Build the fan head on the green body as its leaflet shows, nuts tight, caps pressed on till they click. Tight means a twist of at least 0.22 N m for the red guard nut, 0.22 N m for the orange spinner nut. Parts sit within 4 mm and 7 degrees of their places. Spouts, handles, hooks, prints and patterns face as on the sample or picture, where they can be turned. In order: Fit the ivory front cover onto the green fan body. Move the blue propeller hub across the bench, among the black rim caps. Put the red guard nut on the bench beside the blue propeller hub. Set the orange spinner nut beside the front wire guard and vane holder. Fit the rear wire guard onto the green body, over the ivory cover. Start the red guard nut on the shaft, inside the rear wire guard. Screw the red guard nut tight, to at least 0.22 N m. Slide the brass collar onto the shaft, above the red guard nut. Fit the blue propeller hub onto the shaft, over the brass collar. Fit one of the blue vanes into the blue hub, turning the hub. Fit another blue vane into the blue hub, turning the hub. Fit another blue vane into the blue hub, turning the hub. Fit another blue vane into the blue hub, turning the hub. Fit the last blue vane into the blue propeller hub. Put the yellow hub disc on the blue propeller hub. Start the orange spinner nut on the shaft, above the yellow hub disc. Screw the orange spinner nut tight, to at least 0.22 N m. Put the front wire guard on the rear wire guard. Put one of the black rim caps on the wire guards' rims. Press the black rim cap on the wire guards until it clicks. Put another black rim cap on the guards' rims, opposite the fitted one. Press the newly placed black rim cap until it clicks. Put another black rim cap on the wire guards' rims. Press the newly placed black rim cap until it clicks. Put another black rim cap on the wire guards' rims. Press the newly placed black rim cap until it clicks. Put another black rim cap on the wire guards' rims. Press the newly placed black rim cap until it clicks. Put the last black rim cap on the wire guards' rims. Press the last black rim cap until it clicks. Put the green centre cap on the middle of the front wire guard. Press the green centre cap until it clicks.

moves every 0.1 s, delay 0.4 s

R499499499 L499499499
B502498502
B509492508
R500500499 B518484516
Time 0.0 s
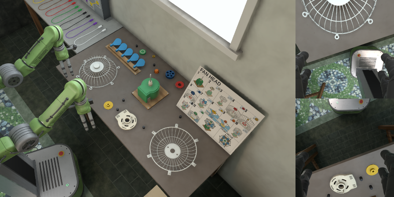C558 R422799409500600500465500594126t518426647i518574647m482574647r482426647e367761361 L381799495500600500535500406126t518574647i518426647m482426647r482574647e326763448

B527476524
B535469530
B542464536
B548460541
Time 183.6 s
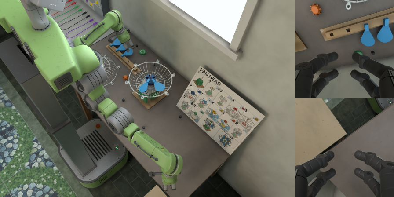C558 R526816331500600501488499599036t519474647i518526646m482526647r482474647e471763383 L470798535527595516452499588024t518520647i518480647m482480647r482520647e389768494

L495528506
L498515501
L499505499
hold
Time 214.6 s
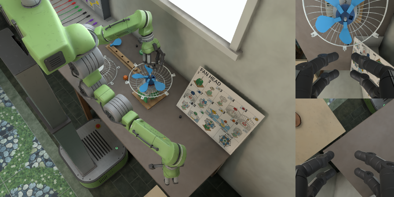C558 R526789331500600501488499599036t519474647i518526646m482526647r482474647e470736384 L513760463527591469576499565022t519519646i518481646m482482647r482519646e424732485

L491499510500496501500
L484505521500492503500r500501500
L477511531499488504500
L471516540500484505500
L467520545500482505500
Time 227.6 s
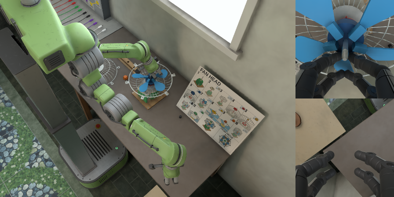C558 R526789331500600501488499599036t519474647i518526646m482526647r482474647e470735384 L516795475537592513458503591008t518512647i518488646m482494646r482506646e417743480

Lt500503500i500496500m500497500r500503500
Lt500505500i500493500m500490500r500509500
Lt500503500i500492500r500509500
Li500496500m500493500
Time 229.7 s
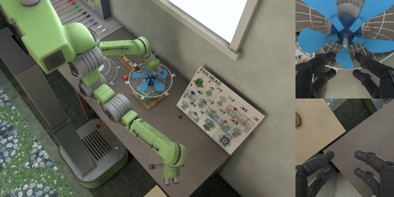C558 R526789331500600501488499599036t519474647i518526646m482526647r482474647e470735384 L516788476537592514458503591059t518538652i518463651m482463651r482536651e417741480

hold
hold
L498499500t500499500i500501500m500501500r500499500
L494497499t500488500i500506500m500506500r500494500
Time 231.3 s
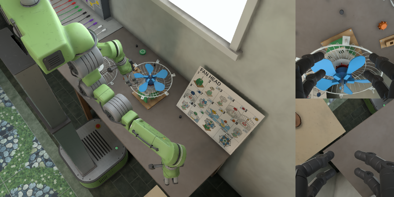C558 R526789331500600501488499599036t519474647i518526646m482526647r482474647e471735384 L473790464527596506481499598074t518549647i518459644m482460643r482541644e385745484

L460549479499514506500t500488489i500503499m500503499r500497499
L473554483499511504500t500490493i500503500m500503500r500497500
L485554488499507503500t500492496i500503500m500503500r500497500
L495543493t500500501i500502499m500502499r500498499
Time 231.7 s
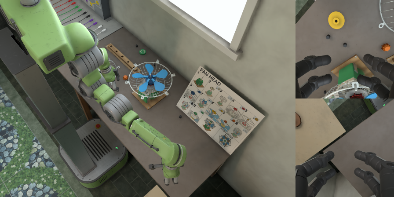C558 R526789331500600501488499599036t519474647i518526646m482526647r482474647e471735384 L452803455518598500504499600049t518537638i518472631m482472631r482528631e372747489

L500529497499501500500t500503502i500506498m500506498r500494498
L501514500t500502499i500501500m500501500r500499500
Lt500496498m500499501
hold
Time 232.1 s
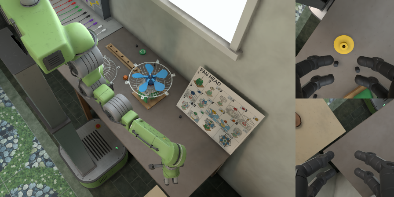C558 R526789331500600501488499599036t519474647i518526646m482526647r482474647e471735384 L444823449513599499515499599036t518527631i518475631m482475631r482525631e370752490

hold
L501509500
L503518500
L503524500
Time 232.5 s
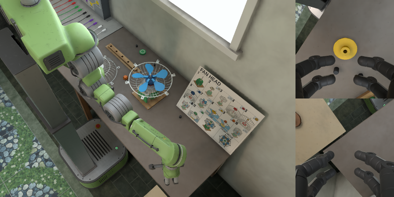C558 R526789331500600501488499599036t519474647i518526646m482526647r482474647e471735384 L444827449514599498515500599034t518526631i518476630m482476631r482524630e371754490

L503523500
L502520500
L501514500
L500507500
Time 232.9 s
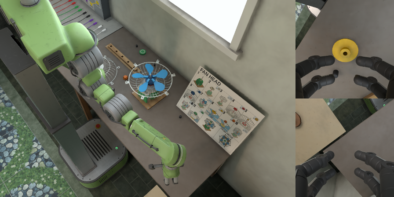C558 R526789331500600501488499599036t519474647i518526646m482526647r482474647e471735384 L446833449513599498515500599033t518525631i518476631m482476631r482524631e372756489

hold
hold
hold
Lt500495500i500505500m500506500r500494500
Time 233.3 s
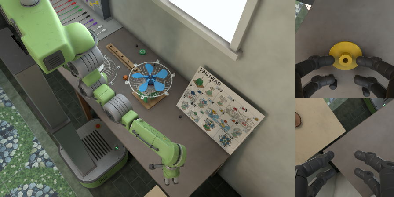C558 R526789331500600501488499599036t519474647i518526646m482526647r482474647e471735384 L446839449513599498515500599033t518525631i518476631m482476631r482524631e374757488

Lt500489500i500510500m500510500r500490500
Lt500499499i500503499m500503499r500497499
Lt500502500i500501500m500501500r500499500
Li500501500m500501500r500499500
Lt500499500i500504499m500505499r500496499
Lt500497499i500507498m500507498r500493498
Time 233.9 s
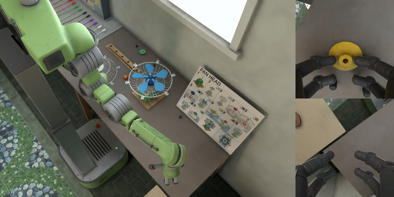C558 R526789331500600501488499599036t519474647i518526646m482526647r482474647e471735384 L447839449514599498515500599020t518518631i518482631m482482631r482518631e374757488

Lt500494500i500503500m500503500r500497500
Lt500499500i500500501m500500501r500501501
Lt500498499i500503499m500501500r500499500
Lt500497498i500506497m500503498r500497498
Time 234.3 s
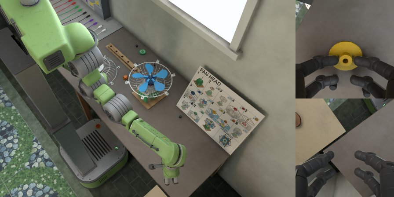C558 R526789331500600501488499599036t519474647i518526646m482526647r482474647e471735384 L446839449514599498515500599021t518521630i518484630m482484630r482516630e374757488

Lt500495498i500507497m500505498r500495498
hold
hold
hold
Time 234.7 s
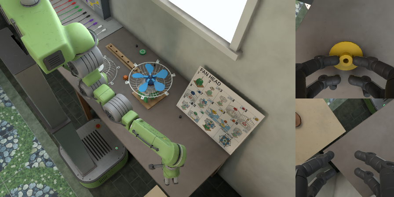C558 R526789331500600501488499599036t519474647i518526646m482526647r482474647e471735384 L447839449514599498515500599019t518519631i518484630m482487630r482513630e374757488

L498495501
L498489501
L497477501
L499466501499499500500
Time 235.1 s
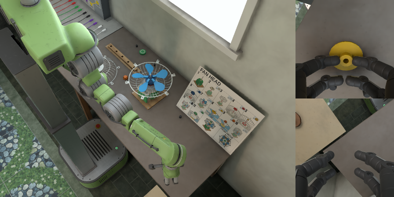C558 R526789331500600501488499599036t519474647i518526646m482526647r482474647e471735384 L447839449514599498515500599018t518518630i518485630m482491628r482509628e374757488

L504451501500497500500
L512441502500494501500
L522437504500491501500
L531441507500488501500e526486486
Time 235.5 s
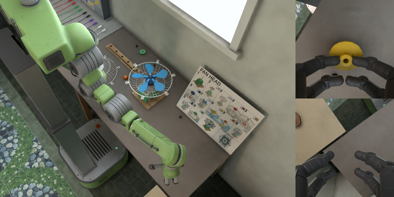C558 R526789331500600501488499599036t519474647i518526646m482526647r482474647e471735384 L446831449514599497515501599018t518518630i518485630m482491628r482509628e372755489

L539447510501485501500e535490484
L546453514501483501500e543491483
L550462518500482501500e548489485
L553469521500480500500e550486488
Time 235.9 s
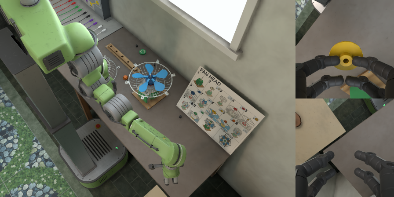C558 R526789331500600501488499599036t519474647i518526646m482526647r482474647e471735383 L454807450514599498503501600018t518518630i518485630m482491628r482509628e377748486

L555476524500480500500
L557481526500481499500
L558487528500483499500
L557491528501484499500
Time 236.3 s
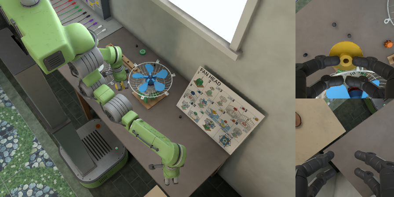C558 R526789331500600501488499599036t519474647i518526646m482526647r482474647e471735384 L474791457512599502478501597017t518518630i518485630m482491628r482509628e395744480

L549494525501488499500
L539497520500491498500
L523502512
L509506505
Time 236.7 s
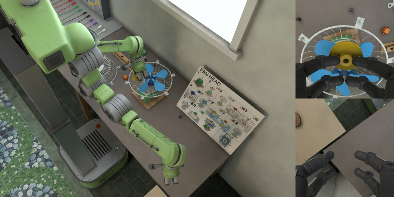C558 R526789331500600500488500599036t519474647i518526646m482526647r482474647e470735384 L498785468510599505454500589017t518518630i518485630m482491628r482509628e417736479

L500506501
L498502500500500499500
hold
hold
